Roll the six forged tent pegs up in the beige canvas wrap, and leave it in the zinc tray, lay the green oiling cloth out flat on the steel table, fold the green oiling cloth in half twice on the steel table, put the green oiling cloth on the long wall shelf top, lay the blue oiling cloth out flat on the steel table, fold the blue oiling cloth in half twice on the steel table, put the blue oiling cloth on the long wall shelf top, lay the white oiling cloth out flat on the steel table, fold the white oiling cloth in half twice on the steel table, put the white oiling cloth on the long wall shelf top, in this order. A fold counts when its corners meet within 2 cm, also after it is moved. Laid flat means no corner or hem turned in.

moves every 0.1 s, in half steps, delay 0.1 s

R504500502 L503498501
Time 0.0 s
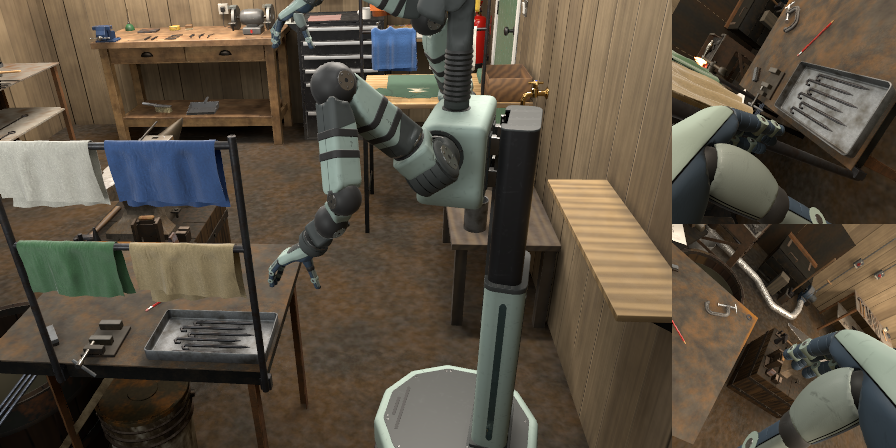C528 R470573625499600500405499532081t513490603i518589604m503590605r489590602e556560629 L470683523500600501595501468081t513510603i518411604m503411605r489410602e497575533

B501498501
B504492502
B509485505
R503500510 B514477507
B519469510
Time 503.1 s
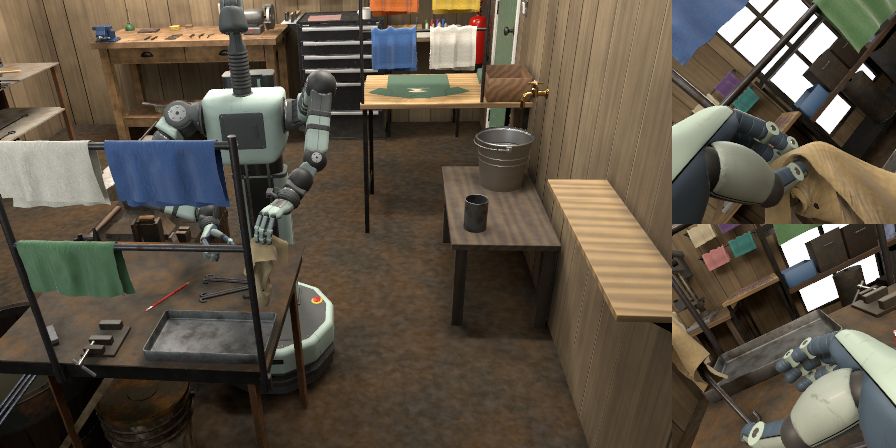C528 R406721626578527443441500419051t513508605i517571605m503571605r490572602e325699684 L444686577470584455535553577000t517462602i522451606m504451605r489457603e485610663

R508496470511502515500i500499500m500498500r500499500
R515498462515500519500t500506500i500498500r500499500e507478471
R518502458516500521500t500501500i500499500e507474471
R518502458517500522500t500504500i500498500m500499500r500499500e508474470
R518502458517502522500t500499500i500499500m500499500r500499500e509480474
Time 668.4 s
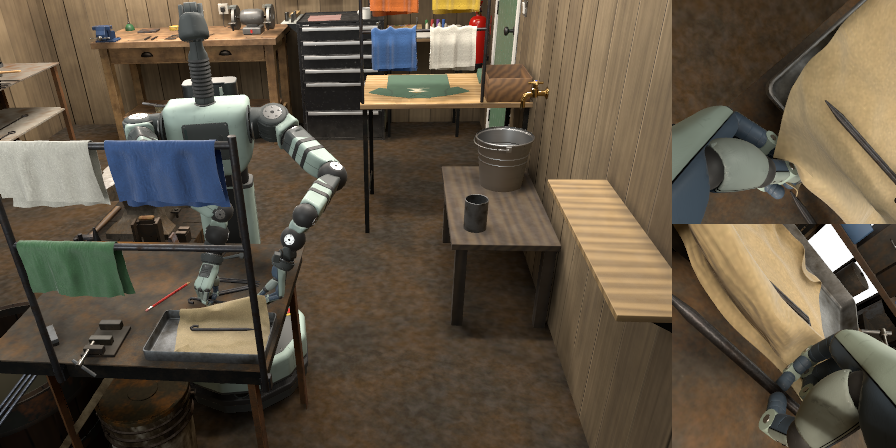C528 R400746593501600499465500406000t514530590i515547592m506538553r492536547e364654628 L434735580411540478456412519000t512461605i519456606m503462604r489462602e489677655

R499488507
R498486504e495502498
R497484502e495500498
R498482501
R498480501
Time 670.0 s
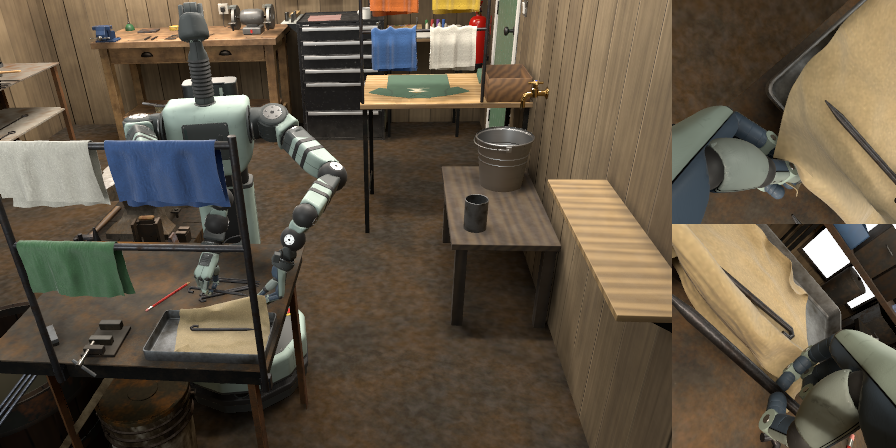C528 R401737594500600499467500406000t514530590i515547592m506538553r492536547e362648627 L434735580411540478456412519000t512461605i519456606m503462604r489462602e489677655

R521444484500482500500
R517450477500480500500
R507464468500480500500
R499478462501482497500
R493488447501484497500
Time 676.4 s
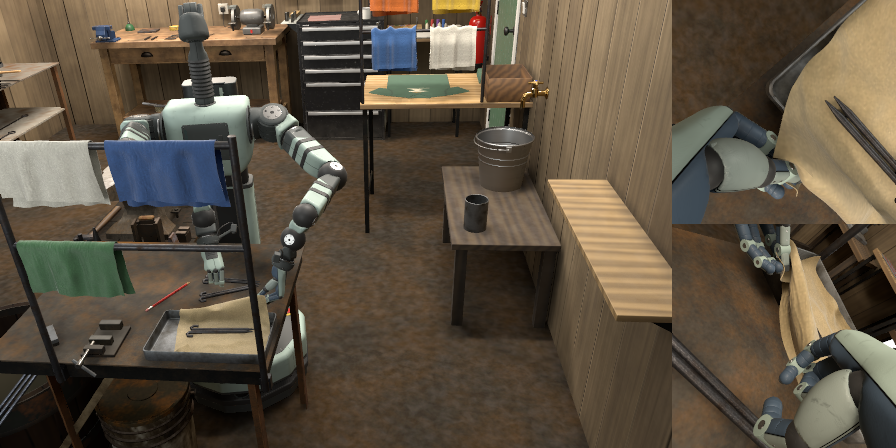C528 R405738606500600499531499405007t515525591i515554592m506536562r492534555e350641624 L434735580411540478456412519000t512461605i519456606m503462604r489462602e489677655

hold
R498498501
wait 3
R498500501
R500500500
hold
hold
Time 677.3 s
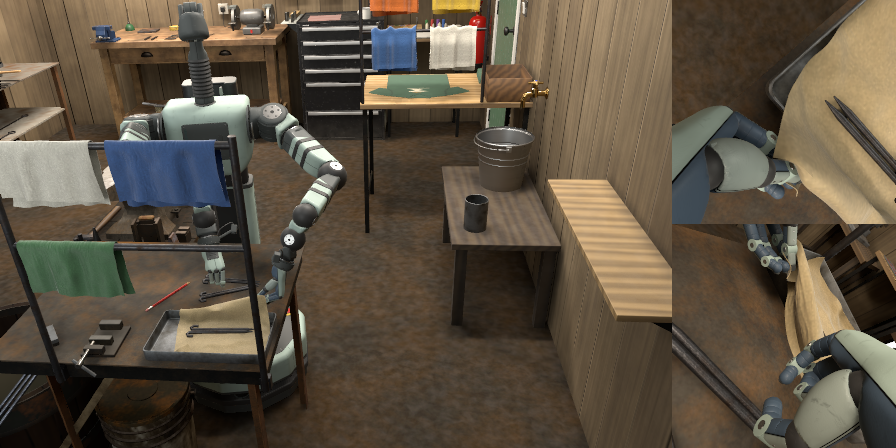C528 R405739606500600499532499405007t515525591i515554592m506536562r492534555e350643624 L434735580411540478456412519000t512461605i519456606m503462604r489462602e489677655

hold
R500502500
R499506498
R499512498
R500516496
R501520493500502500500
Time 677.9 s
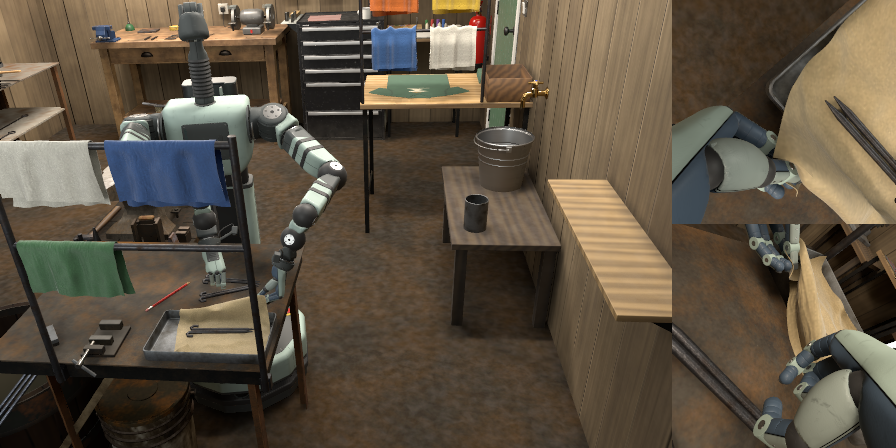C528 R406741605500600500532499405007t515525591i515554592m506536562r492534555e350645624 L434735580411540478456412519000t512461605i519456606m503462604r489462602e489677655

R500522496
R501520497
R499518498500502500500
R498514501
R498512501
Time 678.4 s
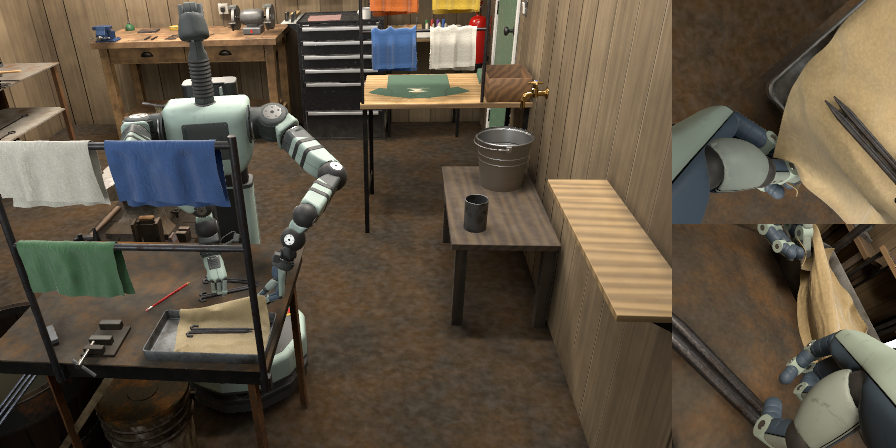C528 R406746604500600500530500405007t515525591i515554592m506536562r492534555e352648624 L434735580411540478456412519000t512461605i519456606m503462604r489462602e489677655

R498510501
R498508501
hold
R498508501i499500500
R499508498t500499501
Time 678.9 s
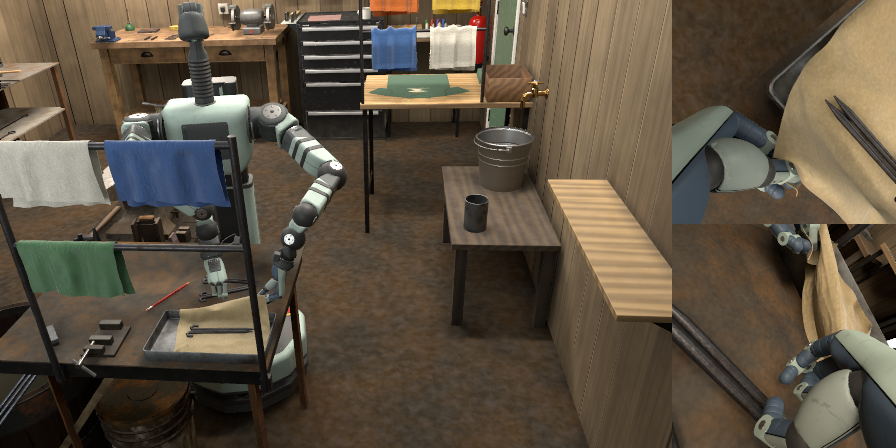C528 R406748604500600500530500405007t514526589i515554592m506536562r492534555e352650624 L434735580411540478456413519000t512461605i519456606m503462604r489462602e489677655

R500508496
R501510493
R499510494t501499502
R499510494t501499503
R499510494
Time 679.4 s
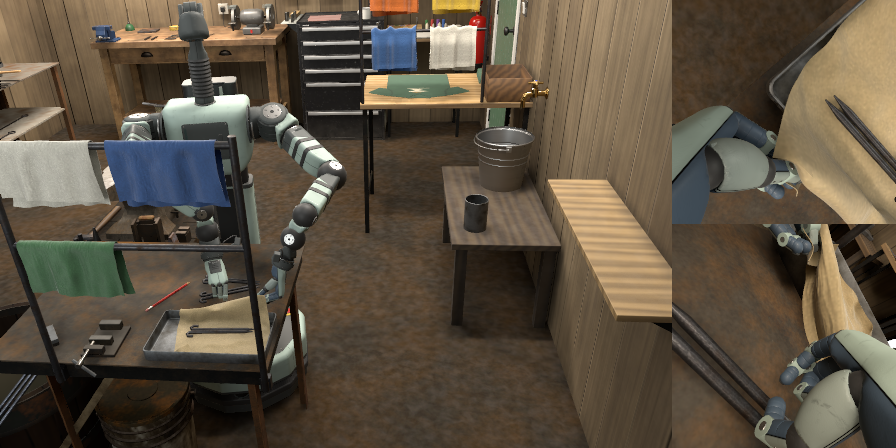C528 R407749603500600500530500405007t514526588i515554592m506536562r492534555e352650624 L434735580411540478456413519000t512461605i519456606m503462604r489462602e489677655

R499512494
Rt501498504
R496512498
R496512498
hold
Rt502499505
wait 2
Rt501500503i500498500
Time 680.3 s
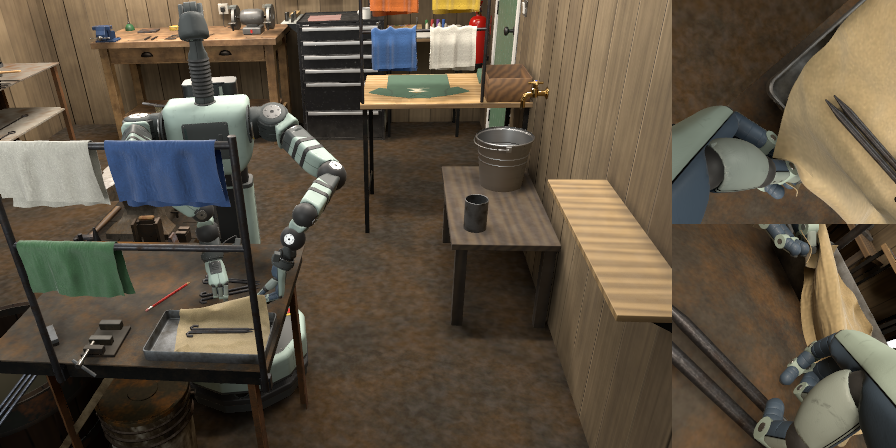C528 R407748602500600500530500405008t514524590i515554592m506536562r492534555e352650624 L434735580411540478456413520000t512461605i519456606m503462604r489462602e489677655

Rt501504502i501495500
Rt501504501i501495500
Ri501494500
Ri500495500
Ri500495499
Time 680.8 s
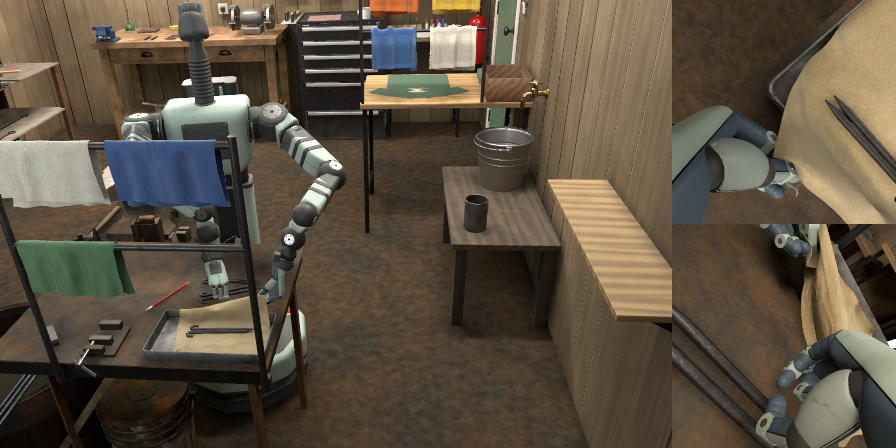C528 R407749601500600500530500405002t514528588i516548592m506536562r492534555e353650624 L434735580411540478456413519000t512461605i519456606m503462604r489462602e489677655

Rt500501502i500495499
Rt500502502
Ri500498500
R496510500t500502503
Rt500501503
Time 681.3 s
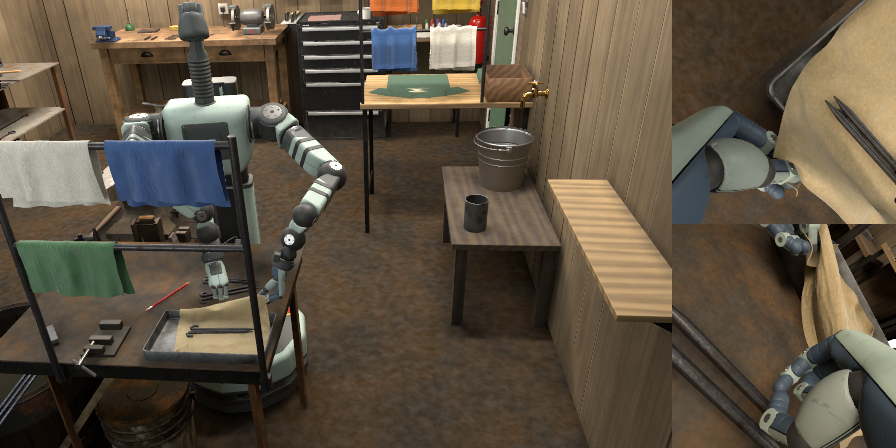C528 R407749601501600500530500405000t514532588i516543592m506536562r492534555e353650624 L434735580411540478456412519000t512461605i519456606m503462604r489462602e489677655

Rt500502503
Rt500502502
hold
Rt500502502
hold
R495506503
R495504503t501498501i501497498
R496498500i501499499
R497492502i500500499
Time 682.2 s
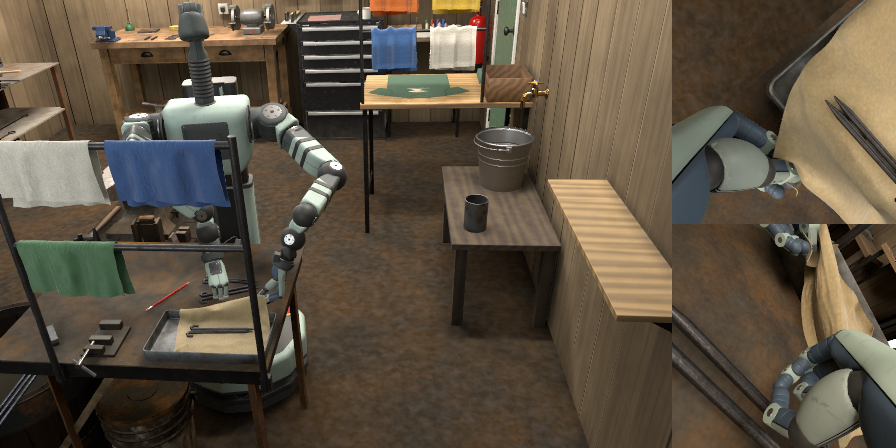C528 R407749601500600500530500405000t514535589i516544592m506536562r492534555e352650624 L434735580411540478456412519000t512461605i519456606m503462604r489462602e489677655

R497486502t500497501i499504499
R498482504t500499501i499503500
R498486504t500496501i499505500
R498490504t500498500i500502500
R498492504t500495500i500504500
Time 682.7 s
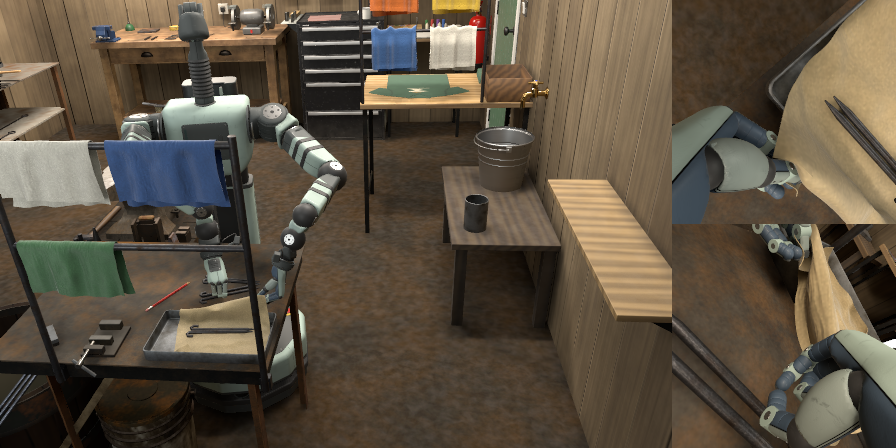C528 R407746601500600500530500405000t515531591i515548592m506536562r492534555e352648624 L434735580411540478456412519000t512461605i519456606m503462604r489462602e489677655

R498494505t500499500i500501500
R497496506t500496500i499504500
R497496506t500499500i500501500
Rt500497500i500502500
R498498504
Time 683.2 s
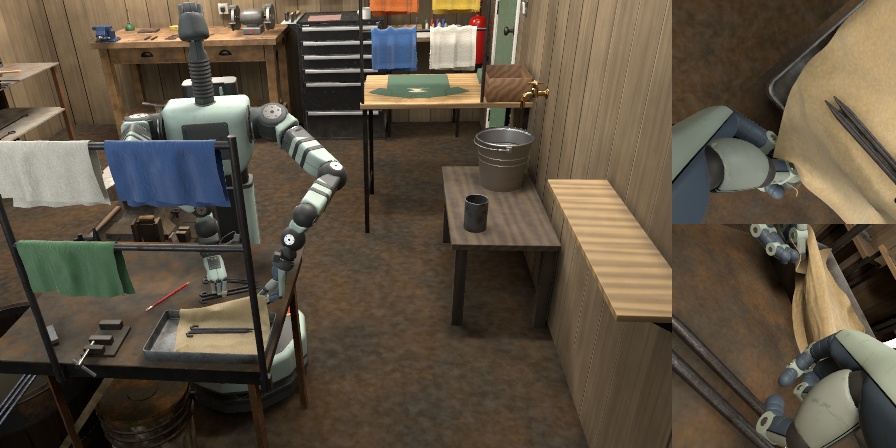C528 R407745602500600500530500405004t514527590i515552592m506536562r492534555e352647624 L434735580411540478456412519000t512461605i519456606m503462604r489462602e489677655

hold
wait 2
R498500501
R499502503
R499504503
R499506503
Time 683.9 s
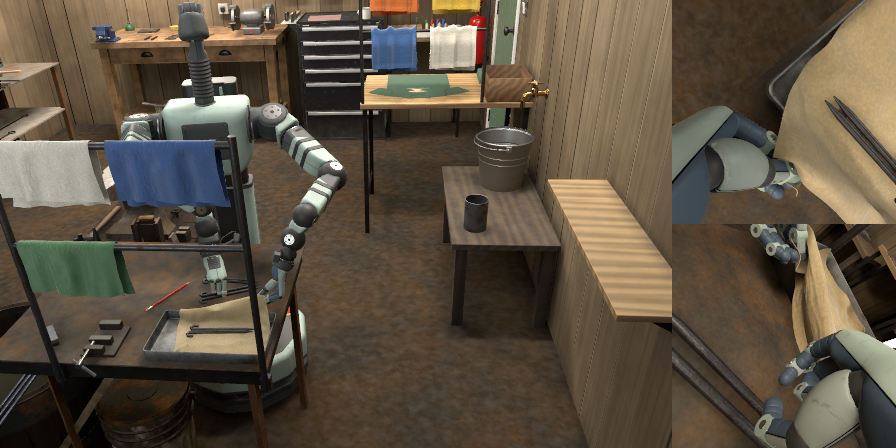C528 R406745603500600500530500405007t514526590i515553592m506536562r492534555e352647624 L434735580411540478456412519000t512461605i519456606m503462604r489462602e489677655

R498508501
R497508502
R498508504
R499510503
R498510501
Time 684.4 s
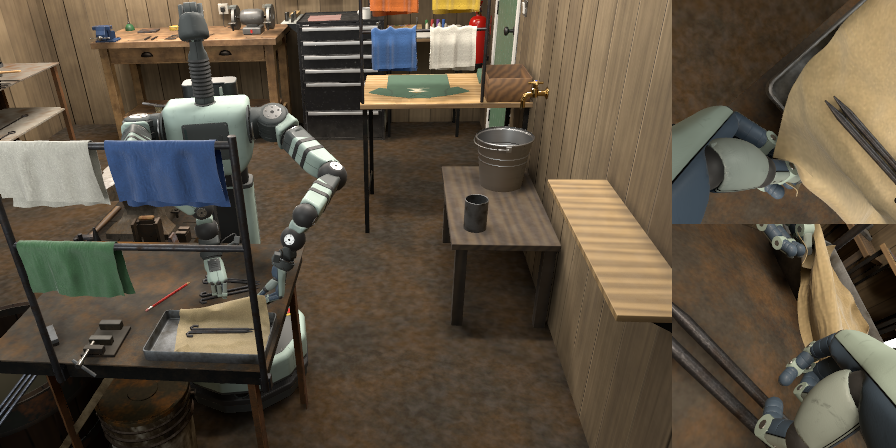C528 R406748603500600500530500405007t514526590i515553592m506536562r492534555e352649624 L434735580411540478456412519000t512461605i519456606m503462604r489462602e489677655

R498508501
R497510499
R497512499
R497512499
Rt501498503
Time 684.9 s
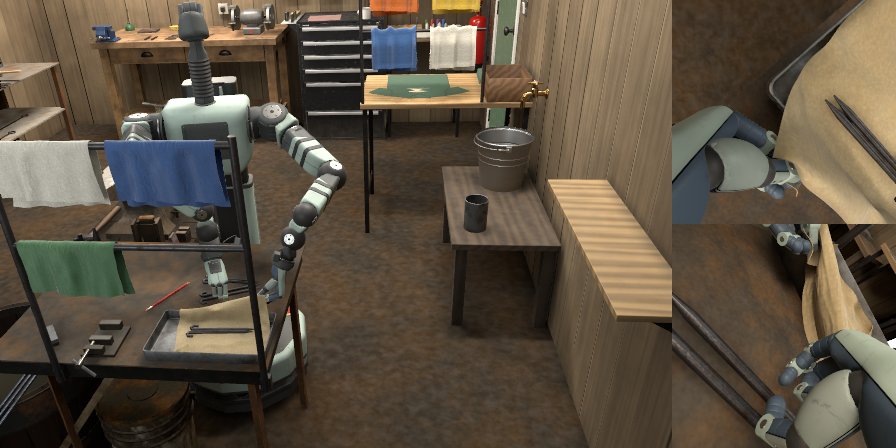C528 R407749603500600500530500405005t514527588i515553592m506536562r492534555e353650624 L434735580411540478456413520000t512461605i519456606m503462604r489462602e489677655

Rt501498504
hold
Rt501497505
hold
Rt501499504i500498500
Rt501503503i500495500
Rt501503502
Ri501495500
Ri501495500
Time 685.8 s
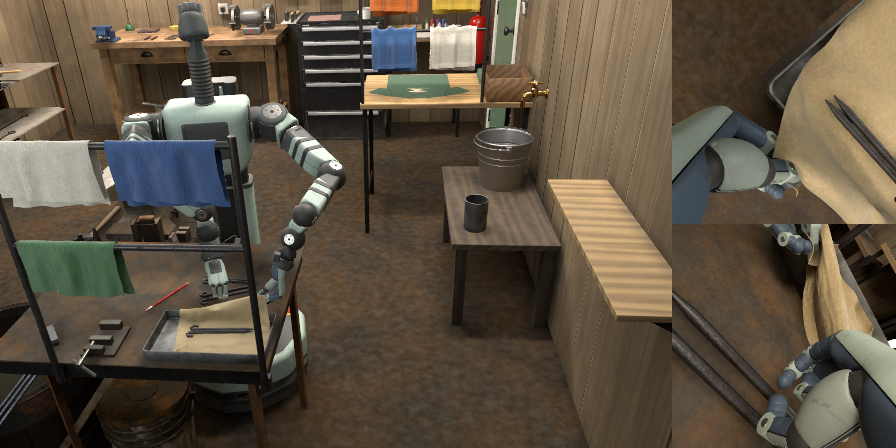C528 R407749603500600500530500405001t514529588i515549592m506536562r492534555e353650624 L434735580411540478456413519000t512461605i519456606m503462604r489462602e489677655

Ri501495500
Ri500498499
Rt501501503i500500499
hold
hold
Rt501501503
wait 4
Rt501496503
Rt500499502i500497498
Rt501501501i501494497m500500497r500500498
Rt501502501
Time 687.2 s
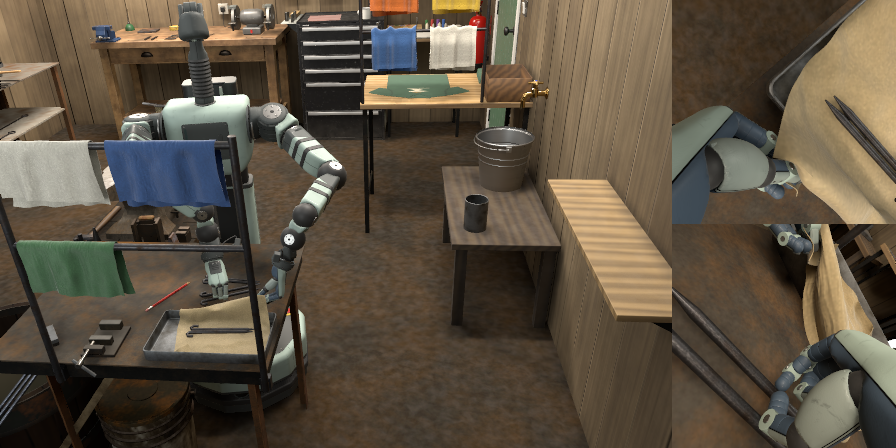C528 R407749602501600499530499405000t514530587i516546592m506536562r492534555e353650624 L434735580411540478456412519000t512461605i519456606m503462604r489462602e489677655

Rr500500497
Rm500500497
Rr500500498
Rm500500497r500500498
hold
R497500502m500500497r500500498
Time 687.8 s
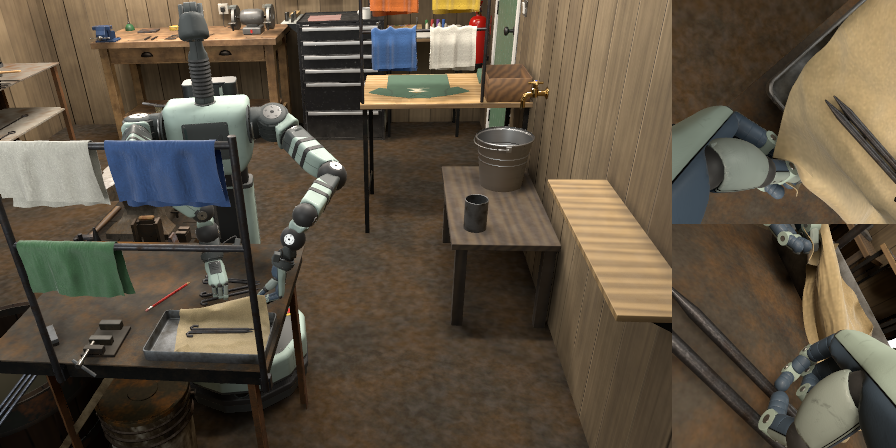C528 R407749602501600499530499405000t514530587i516546592m506536557r492534551e353650624 L434735580411540478456413519000t512461605i519456606m503462604r489462602e489677655

R497492502
R497486502r500501498
R497482502t500502501m500501499
R498478504t500503500i500498499
R499478503i500497499m500501499r500501499
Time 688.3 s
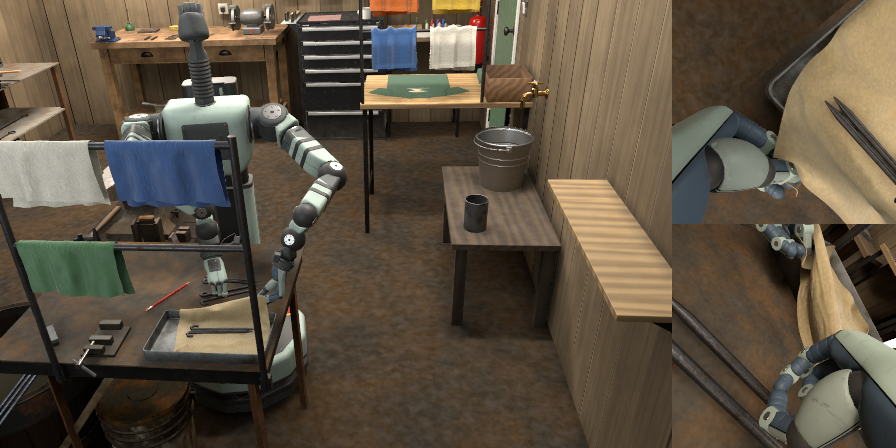C528 R406746602500600500530500405000t515532589i517542590m506537554r492535548e352647624 L434735580411540478456412519000t512461605i519456606m503462604r489462602e489677655

R498480501t500503499
R498482501
Rt501504499i501496499r500501499
Rt500502499i500498499
Rt500502500i500498500m500500501r500500501
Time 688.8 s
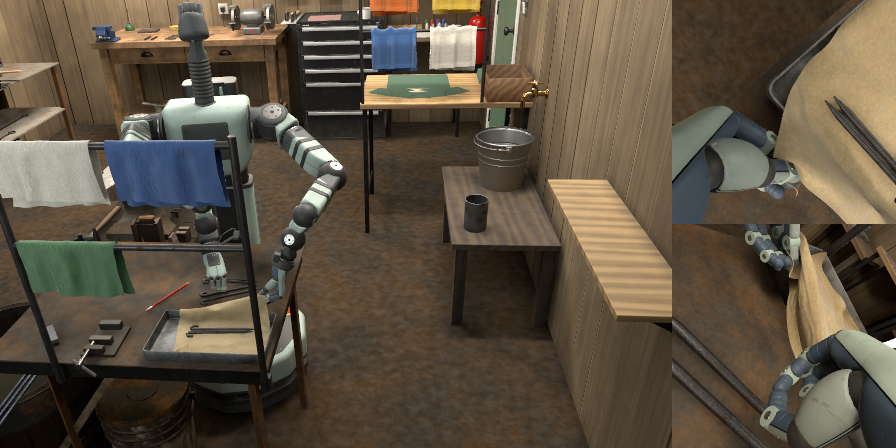C528 R407742602500600500530500405000t515532590i517541591m506538553r492536547e352645624 L434735580411540478456412519000t512461605i519456606m503462604r489462602e489677655

Ri500499500m500500502r500499502
Rt500501500i500501500r500499504
R498502501t500499500i499504500m499499506r500498506
R498506501500498500500t500497500i499507500m499500505r500498506
R497508502t500499500i499504500r500499504
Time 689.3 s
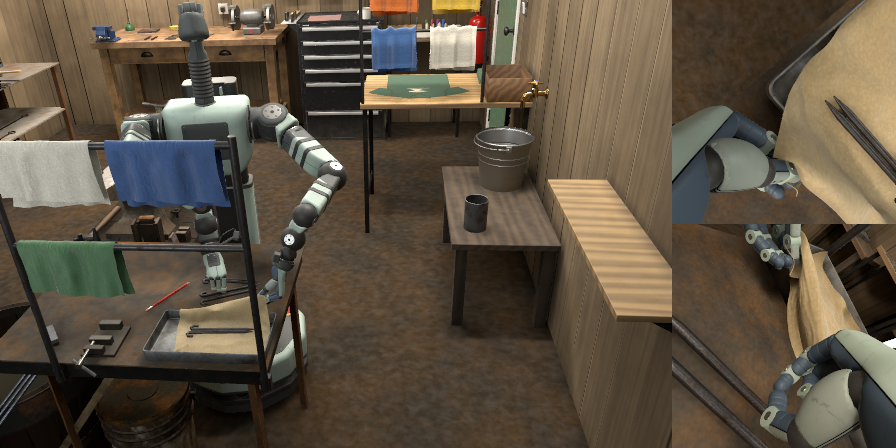C528 R406743602500600500530500405000t514531590i516546592m505537558r492534553e352645624 L434735580411540478456412519000t512461605i519456606m503462604r489462602e489677655

R497508502500498500500t500496500i499505500m500501503r500500502
R498508501500498500500t500498500
R499508503t500495500i499506500
R499508503t500496500m500499501
R498506501
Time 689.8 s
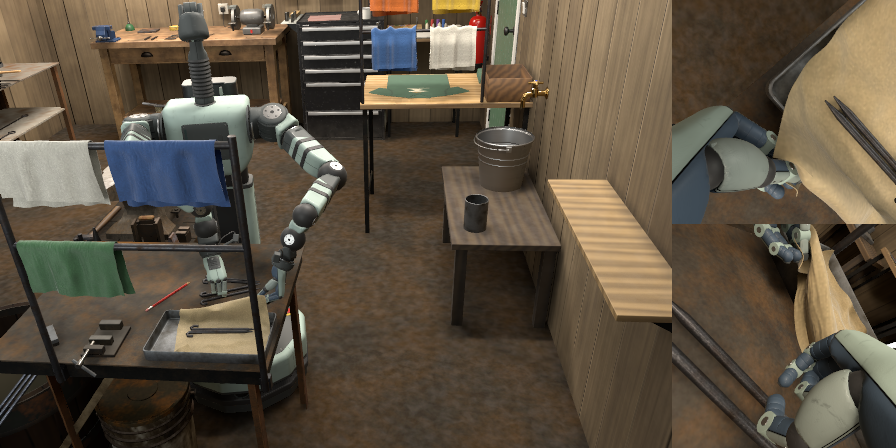C528 R406746602500600500532500405006t514526590i515553592m505537562r492534555e352647624 L434735580411540478456412519000t512461605i519456606m503462604r489462602e489677655

R498506501
R499508503
R498510504
R497510502
R498508501
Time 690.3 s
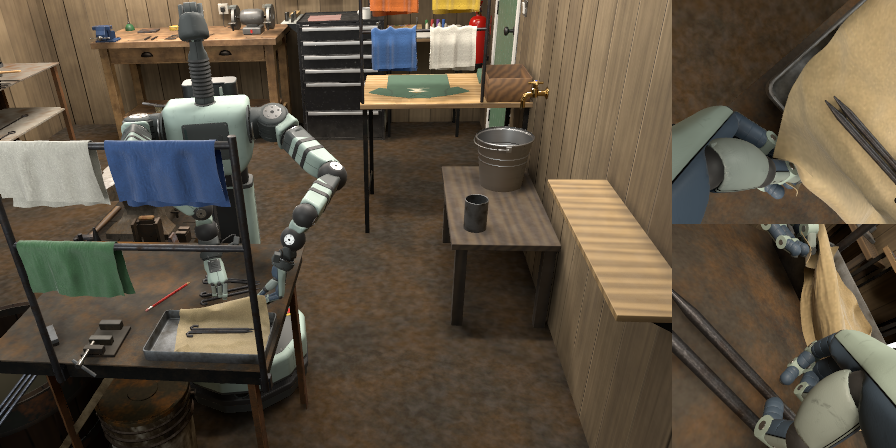C528 R406748603500600500532500405008t514525590i515554592m505537562r492534555e352648624 L434735580411540478456412519000t512461605i519456606m503462604r489462602e489677655

R498508501
R498508501
R499508503t500499501
R498508504
hold
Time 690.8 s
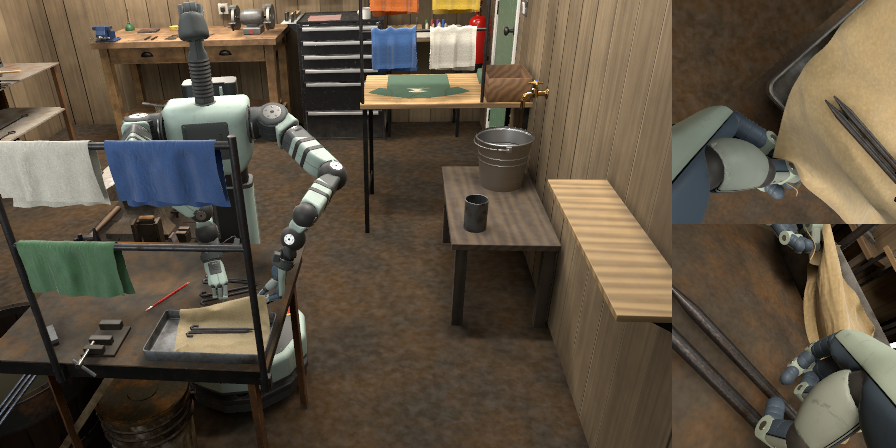C528 R407749602500600500532500405008t514526589i515554592m505537562r492534555e353649624 L434735580411540478456413519000t512461605i519456606m503462604r489462602e489677655

Rt501498502
hold
hold
Rt501502501i500497500
Rt501504501i501495500
Ri501495500
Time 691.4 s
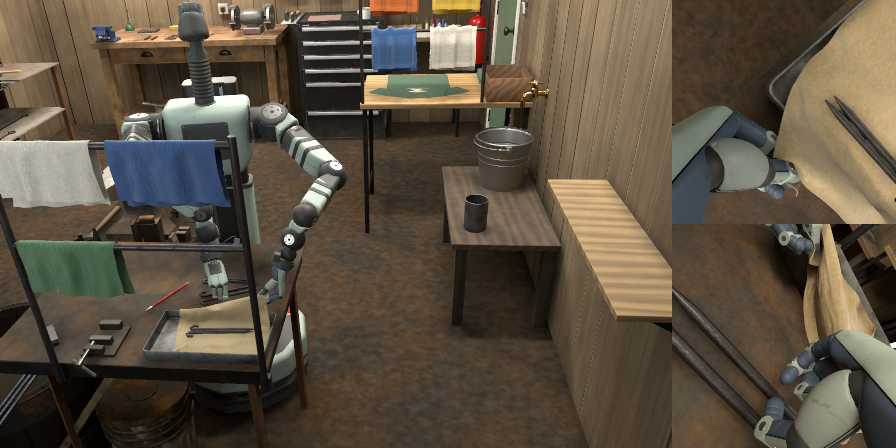C528 R407749602500600500532500405007t514525590i515554592m505537562r492534555e353649624 L434735580411540478456412519000t512461605i519456606m503462604r489462602e489677655

Ri500495500
Rt500501500i500495500
Rt500502500i500495500
Rt500498500i500499499
Rt501501499i501498498
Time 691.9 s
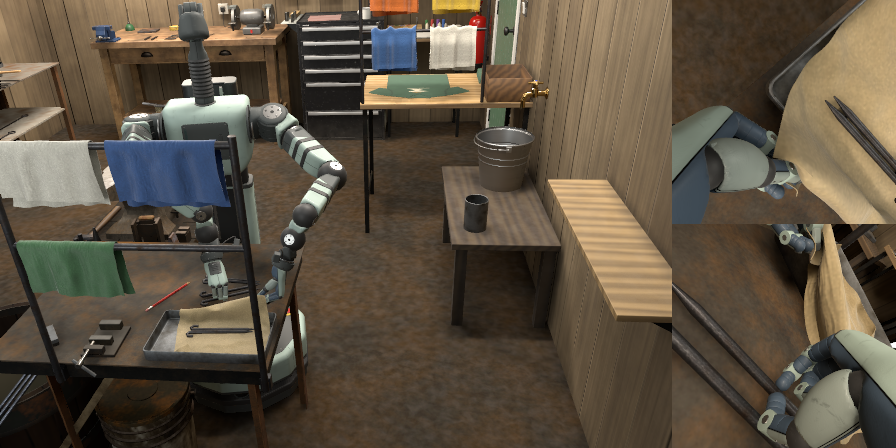C528 R407749602500600500532500405000t514529590i515547592m505537562r492534555e353649624 L434735580411540478456412519000t512461605i519456606m503462604r489462602e489677655

Rt501503498i501495497m500500497r500500498
hold
Rt501504499r500500497
Rm500500497
Rr500500498
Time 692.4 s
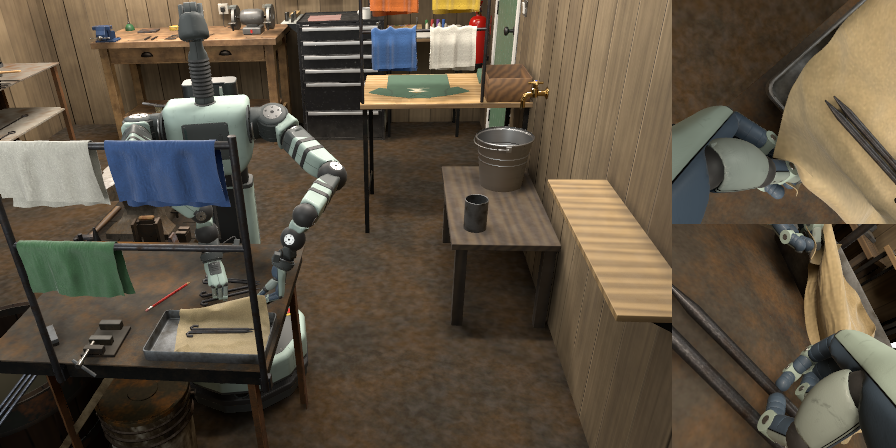C528 R407749602500600500532500405000t514529590i516547592m505537559r492534553e353650624 L434735580411540478456412519000t512461605i519456606m503462604r489462602e489677655

Rm500500497r500500498
hold
R498502504m500500498r500500498
R496494505
R498486504m500500498r500501498
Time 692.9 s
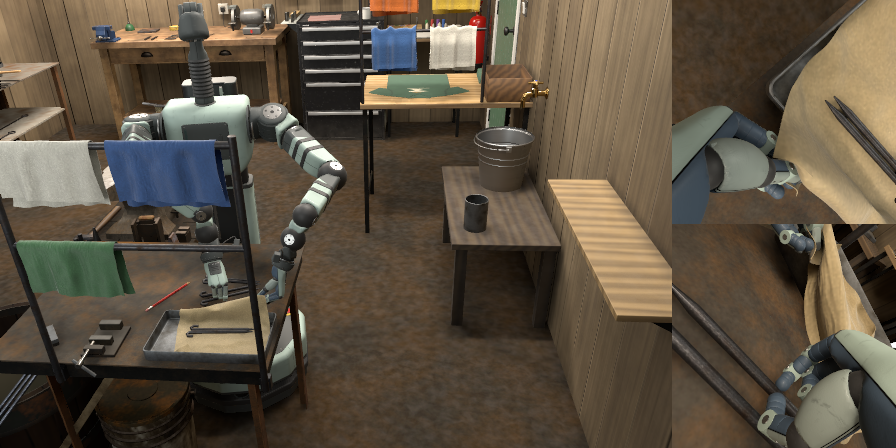C528 R406749602500600500532500405000t515529590i515547592m505537555r492534550e353649624 L434735580411540478456412519000t512461605i519456606m503462604r489462602e489677655

R498480501
R498478501t500506498m500501499
R499480503m500501499r500501499
R499480503
R498478501
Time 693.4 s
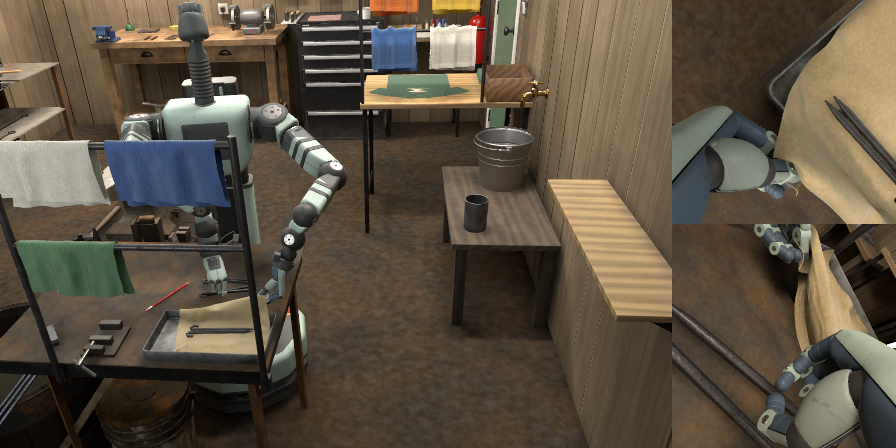C528 R406744603500600500532500405000t514529591i515546592m505538553r492535548e352646624 L434735580411540478456412519000t512461605i519456606m503462604r489462602e489677655

R498478501
R498480504
R498480501
R498480501
R498484501
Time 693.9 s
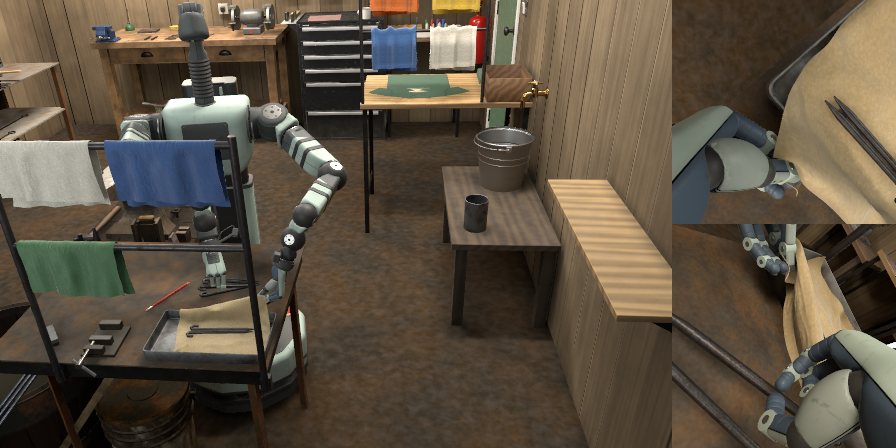C528 R406739602500600500532500405000t514529591i515546592m505538553r492536547e351642624 L434735580411540478456412519000t512461605i519456606m503462604r489462602e489677655

hold
R498496501
hold
hold
R498500501
R499504498
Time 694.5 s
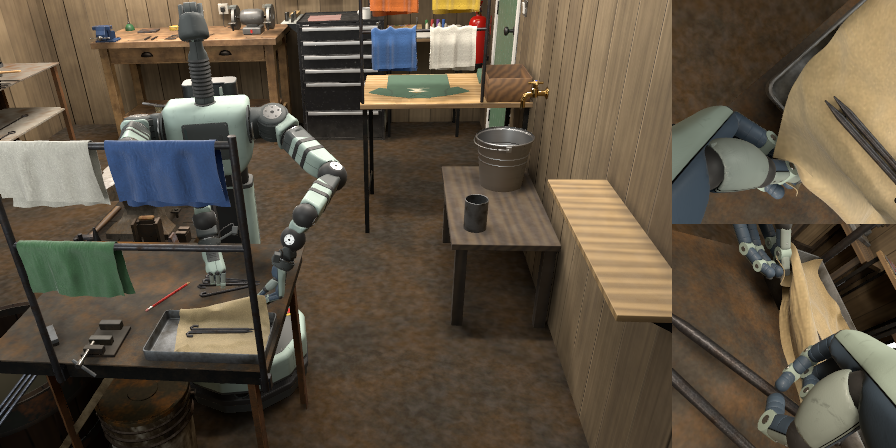C528 R406738602500600500532500405000t514529591i515546592m505538553r492536547e351641625 L434735580411540478456412519000t512461605i519456606m503462604r489462602e489677655

R502510495
R502516492500498500500
R502520492
R501522493
R500520496
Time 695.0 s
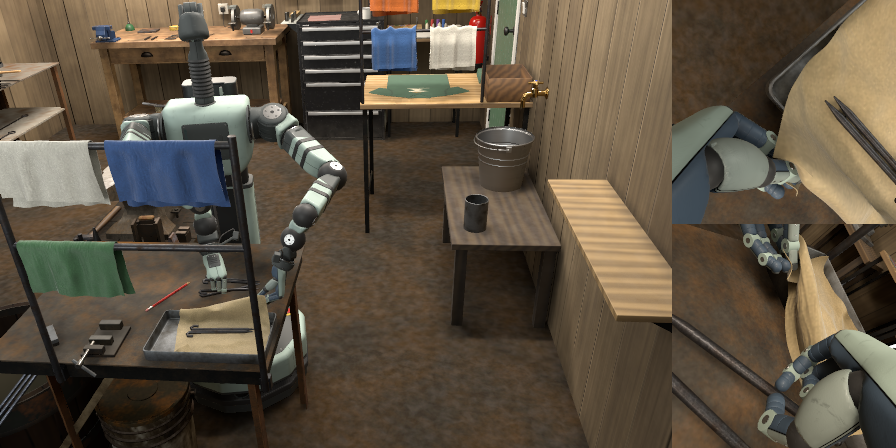C528 R407743600500600500532500405000t514529591i515546592m505538553r492536547e352643624 L434735580411540478456412519000t512461605i519456606m503462604r489462602e489677655

R500520500
R498518501
R498516501
R498514501
R499512503
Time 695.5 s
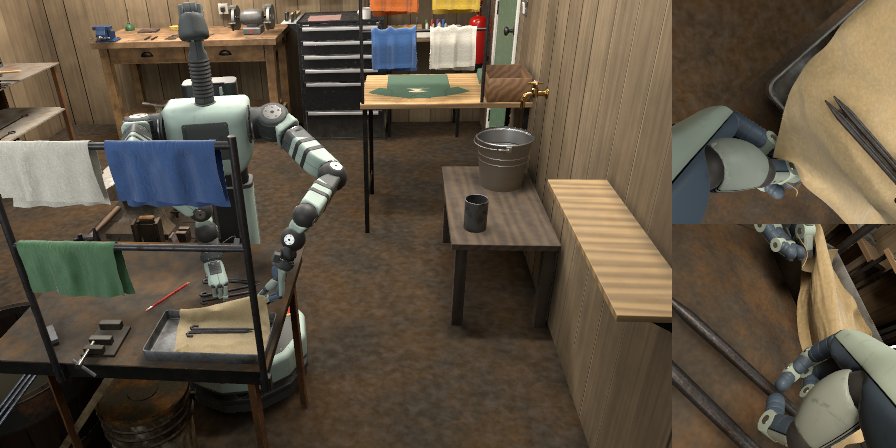C528 R407748599500600500532500405000t514529591i515546592m505538553r492536547e353648625 L434735580411540478456412519000t512461605i519456606m503462604r489462602e489677655

hold
R498502501
hold
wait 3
R497502502t501504498i500497499
Rt500501499i500499499
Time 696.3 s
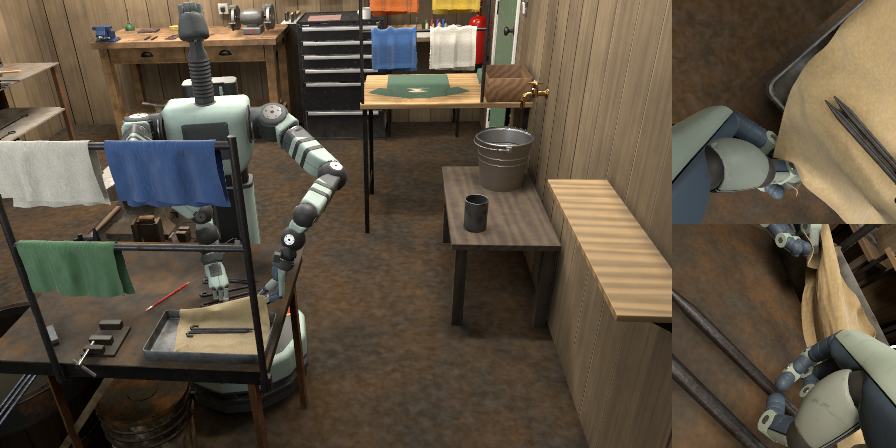C528 R407749599500600500532500405000t514529591i515546592m505538553r492536547e353649625 L434735580411540478456412519000t512461605i519456606m503462604r489462602e489677655

Rt500499500i500501500
hold
Rt500498500i500501500
Ri500502500
R499498503t500497500i500503500
Rt500498500
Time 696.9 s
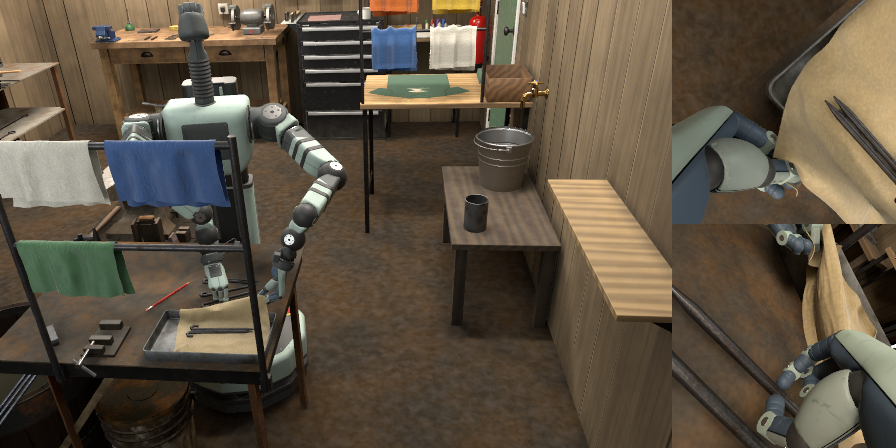C528 R407750599500600500532500405003t514528590i515548592m505538553r492536547e353649625 L434735580411540478456412519000t512461605i519456606m503462604r489462602e489677655

Rt500500501i499502500m500499504r500499503
Rt500499500i499503500m500499506r500499504
Rm500499506r500499505
R501500502m500500505r500499505
Rm500500504e498508501
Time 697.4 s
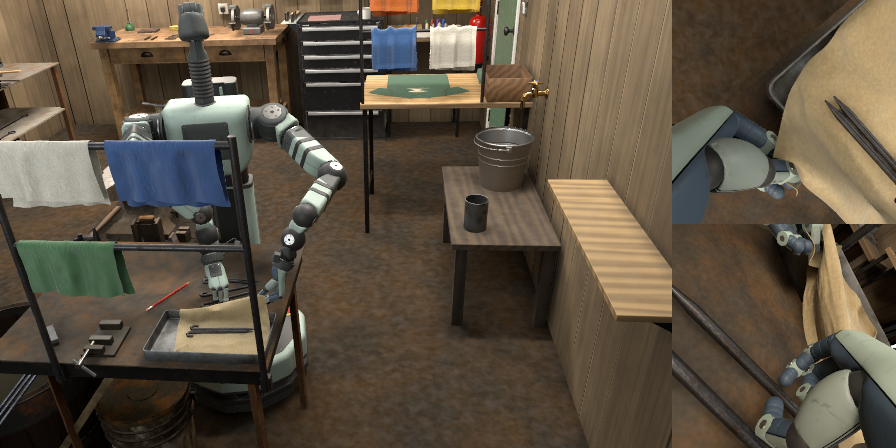C528 R407750600500600500532500405007t514526590i515553592m505536559r492534552e353649625 L434735580411540478456412519000t512461605i519456606m503462604r489462602e489677655

R502500503m500500502
Rm500500501
R502500503
hold
hold
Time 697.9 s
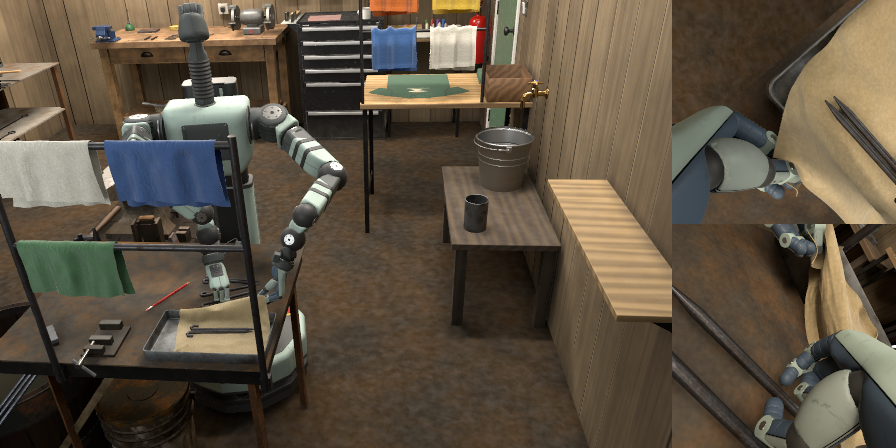C528 R408750600500600500532500405007t514525590i515553592m505536562r492534555e353650625 L434735580411540478456412519000t512461605i519456606m503462604r489462602e489677655

hold
Rt500501500i500499500m500500501r500500501
Rt501504500i501495500
hold
Rt500503500i500495500
Rt500503500i500495500
Ri499500500
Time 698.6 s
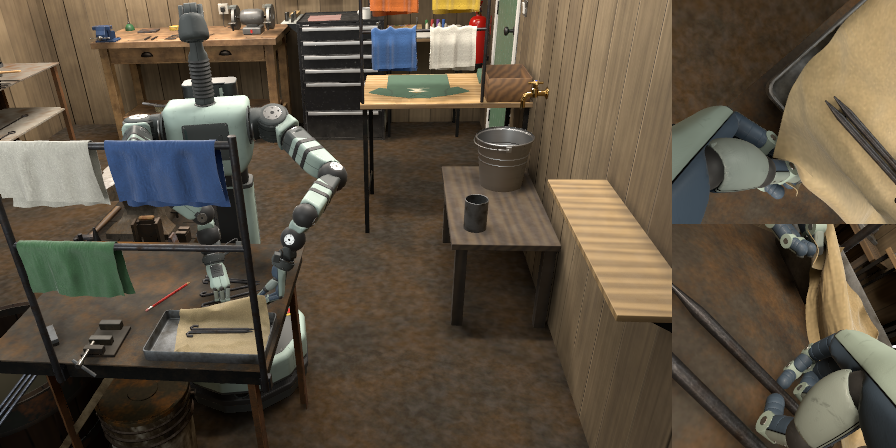C528 R408750600500600500532500405001t515529590i515548592m505536562r492534556e354650625 L434735580411540478456412519000t512461605i519456606m503462604r489462602e489677655

R497500502t500500499i500499499r500500499
Rt501502498i501496498m500500498r500500498
Ri501495498m500500497r500500497
Rt500504498i501495498
Rm500500497r500500498
Rr500500498
Rm500500497r500500498
Rr500500498
R498492501
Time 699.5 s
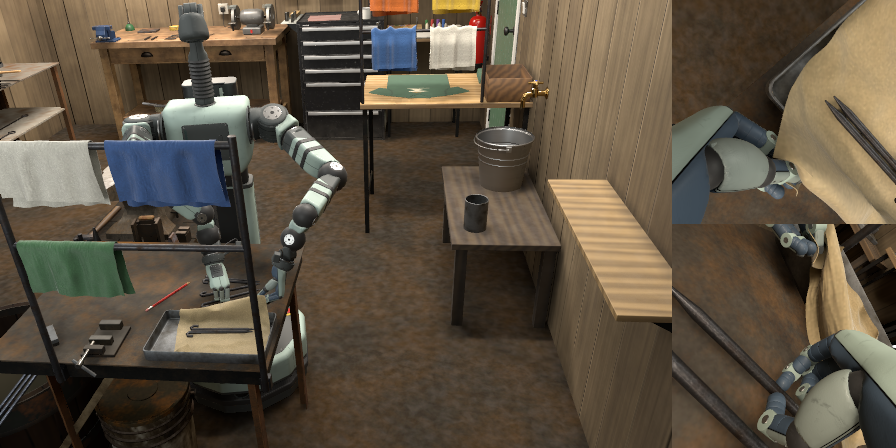C528 R408750600500600500532500405000t515529590i516546591m506536557r492534551e353650625 L434735580411540478456412519000t512461605i519456606m503462604r489462602e489677655

R498486501m500500497r500500498
R498480501
R499478503
R499478503t501505499i501495498m500501499r500501499
R498478501
